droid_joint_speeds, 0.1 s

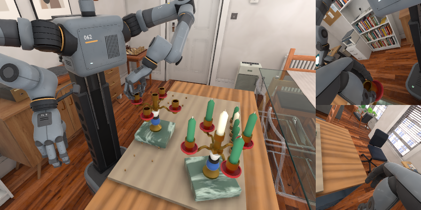R joints 108 122 -123 133 -125 56 -108, 417 -365 180, 0 1 -100, 88 -47 -1, 49, tips 16 14 123, 27 80 125, 6 80 124, -13 40 67. L joints 101 59 -107 115 -41 42 107, 362 -19 214, 1 0 -100, 43 90 1, 21, tips 17 -30 123, 25 -67 124, 6 -67 124, -13 -40 64. Torso joints 744. Base. Camera 869 -441 567, -57 63 -53, 75 67 -1

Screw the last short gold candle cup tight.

[0.00, -0.02, 0.00, 0.00, 0.00, 0.01, 0.02, 0.48, 0.000, 0.000, 0.000, 0.000, 0.000, 0.000, 0.000, 0.000, 0.000, 0.000, 0.000, 0.000, -0.13, -0.70, 0.28, -0.79, 0.06, 1.43, -1.52, 0.94, 0.000, -0.013, -0.007, 0.000, 0.012, -0.005, 0.000, 0.009, -0.001, 0.000, 0.000, -0.013, 0.000, 0.000, 0.000, 0.00]
